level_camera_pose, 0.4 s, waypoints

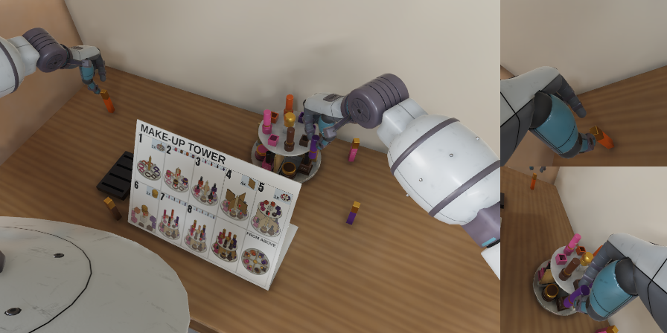R 151 716 617, -2 100 3, -46 -4 89, 5, tips 21 39 153, 24 73 155, 9 55 80. L -488 799 928, 2 100 6, -11 6 -99, 19, tips 22 -31 153, 23 -85 155, 9 -55 93. Base. Camera 923, -1 80 60, 100 1 0
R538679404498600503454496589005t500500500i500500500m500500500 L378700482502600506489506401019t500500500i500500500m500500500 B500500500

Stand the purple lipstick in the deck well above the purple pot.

R539673426497600503439496579000t503516495i503483494 L378700482502600506489506401018
